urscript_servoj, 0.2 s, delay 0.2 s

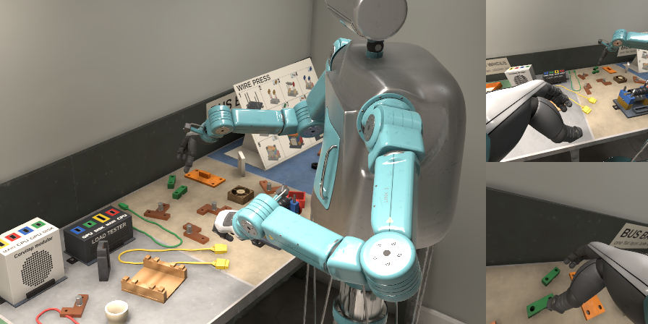R joints 13 36 -15 102 -2 -84 104, 488 -414 95, 39 9 -92, 22 -98 -1, 76, tips 15 2 125, 24 92 126, 7 93 125. L joints 15 66 -31 127 83 -46 19, 329 165 192, -29 -50 -82, -87 50 0, 44, tips 15 -17 125, 23 -77 126, 6 -76 126. Torso joints 431. Base. Camera 378 1427 1002, -3 -90 -44, -100 3 1
servoj([0.2253, 0.6245, -0.2687, 1.7783, -0.0293, -1.4645, 1.8087]) # right
rq_move(54) # right
set_thumb([0.015, 0.002, 0.125]) # right
set_index([0.024, 0.092, 0.126]) # right
set_middle([0.007, 0.093, 0.125]) # right
servoj([0.2600, 1.1505, -0.5482, 2.2240, 1.4480, -0.7984, 0.3375]) # left
rq_move(137) # left
set_thumb([0.015, -0.017, 0.125]) # left
set_index([0.023, -0.077, 0.126]) # left
set_middle([0.006, -0.076, 0.126]) # left
set_torso([0.431])
set_base([0.000, 0.000, 0.0000])

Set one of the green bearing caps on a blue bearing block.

servoj([0.3705, 0.5187, -0.2855, 1.5241, -0.1466, -1.5280, 1.9255]) # right
set_thumb([0.015, 0.001, 0.125]) # right
set_middle([0.007, 0.092, 0.126]) # right
servoj([0.2587, 1.1499, -0.5490, 2.2230, 1.4476, -0.7971, 0.3361]) # left
set_index([0.023, -0.076, 0.126]) # left
set_middle([0.006, -0.075, 0.125]) # left
set_base([0.000, 0.000, -0.0002])
